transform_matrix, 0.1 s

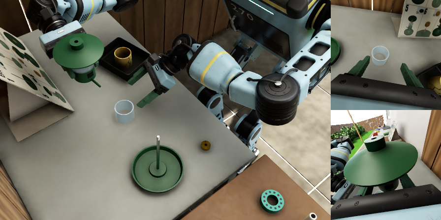R 677 -139 249, 7 95 -31, 100 -8 0, 59. L 544 -93 80, 71 -29 -64, -38 -93 1, 85. Camera 948 444 889, -42 -42 -80, -73 68 2
right matrix: 0.025 0.997 0.072 0.677 0.307 -0.076 0.949 -0.139 0.951 -0.002 -0.308 0.249; gripper: 0.059
left matrix: 0.597 -0.377 0.708 0.544 -0.236 -0.926 -0.294 -0.093 0.767 0.008 -0.642 0.080; gripper: 0.085

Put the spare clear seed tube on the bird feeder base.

right matrix: 0.025 0.997 0.071 0.677 0.306 -0.076 0.949 -0.139 0.952 -0.001 -0.307 0.249; gripper: 0.044
left matrix: 0.610 -0.319 0.725 0.553 -0.199 -0.948 -0.250 -0.075 0.767 0.008 -0.642 0.074
